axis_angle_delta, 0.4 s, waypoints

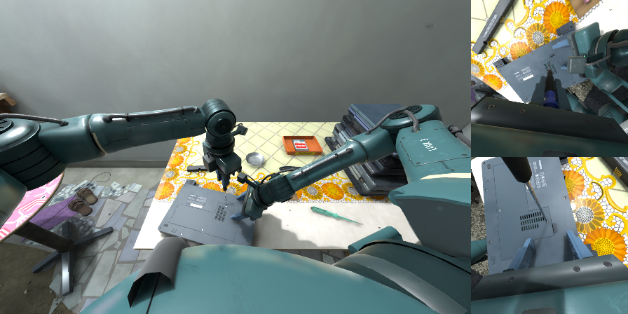R 365 -130 39, 34 46 -82, 82 -57 1, 66. L 389 -93 191, 0 0 -100, -96 -29 0, 17. Base. Head -20 45. Camera 105 -28 573, 67 -24 -71, -34 -94 0

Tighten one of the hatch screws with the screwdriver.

right position: 0.0 0.0 -0.3; rotation: -0.93 -0.35 -0.10 0.4; gripper: 6.6
left position: -0.2 -0.3 0.0; rotation: 0.00 0.00 1.00 56.2; gripper: 0.0
base: 0.0 0.0 0.0
